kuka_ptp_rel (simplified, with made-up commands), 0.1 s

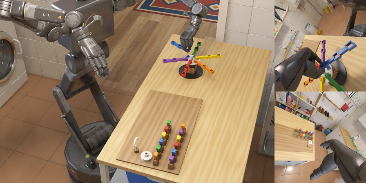R joints -14 135 31 114 106 -55 50, 432 -256 378, 0 0 -100, 100 0 0, 96, tips 15 -12 123, 21 106 124, 4 106 125, -13 107 122, -28 104 102. L joints 91 84 -99 95 127 -70 -97, 379 402 140, 21 -2 -98, 9 100 0, 4, tips 16 -33 124, 16 -59 125, 6 -45 63, -10 -43 56, -22 -42 51. Torso joints 377. Base. Camera 1574 -1040 1352, -58 51 -63, 68 73 -3

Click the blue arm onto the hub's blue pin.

L: PTP_REL {A1 -0.14, A2 -0.85, A3 -0.07, A4 -0.98, A5 0.44, A6 -0.74, A7 0.34}
L: GRIP(0.0)
